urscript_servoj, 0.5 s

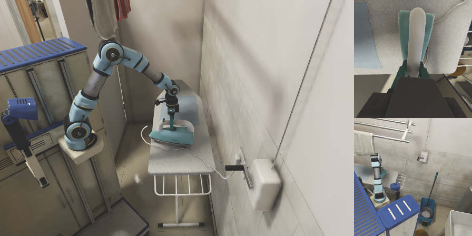R joints 20 28 -5 109 4 44 24, 613 -331 1020, -1 1 -100, -78 -63 0, 29. Torso joints 740. Camera -132 -1097 1846, 58 56 -59, 69 -72 -1
servoj([0.3475, 0.4911, -0.0901, 1.8952, 0.0638, 0.7704, 0.4150])
rq_move(161)
set_torso([0.740])

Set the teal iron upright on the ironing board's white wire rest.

servoj([0.5677, 0.4462, -0.1049, 1.8939, 0.0698, 0.8167, 0.1394])
rq_move(255)
